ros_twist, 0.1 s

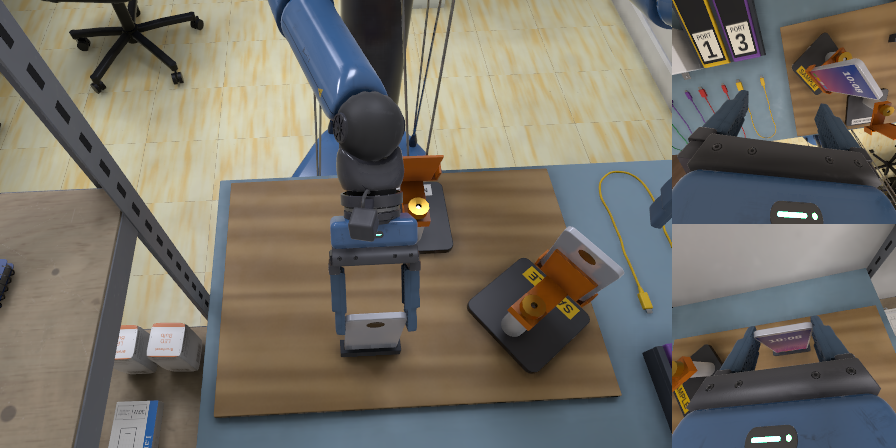R 670 -80 975, 77 0 -64, 0 -100 0, 71. L 622 269 1086, 10 -2 -99, -35 -93 -2, 94. Base. Camera 838 -128 1509, -49 1 -87, 5 100 -1

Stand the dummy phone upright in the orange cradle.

right_twist: {linear: {x: 0.001, y: 0.000, z: 0.032}, angular: {x: 0.00, y: 0.00, z: 0.00}}
right_gripper: {position: 0.063}
left_twist: {linear: {x: 0.000, y: 0.000, z: 0.000}, angular: {x: 0.00, y: 0.00, z: 0.00}}
left_gripper: {position: 0.094}
cmd_vel: {linear: {x: 0.000, y: 0.000}, angular: {z: 0.00}}
